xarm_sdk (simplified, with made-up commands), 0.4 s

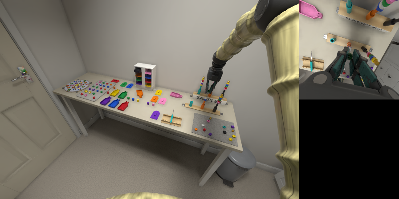R 894 -309 994, 0 0 -100, -24 -97 0, 14. Camera 136 12 1456, 78 11 -62, 14 -99 0
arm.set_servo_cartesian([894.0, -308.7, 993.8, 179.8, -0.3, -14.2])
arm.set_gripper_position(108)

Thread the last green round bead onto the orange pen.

arm.set_servo_cartesian([893.5, -309.0, 987.4, 179.8, -0.5, -14.2])
arm.set_gripper_position(3)
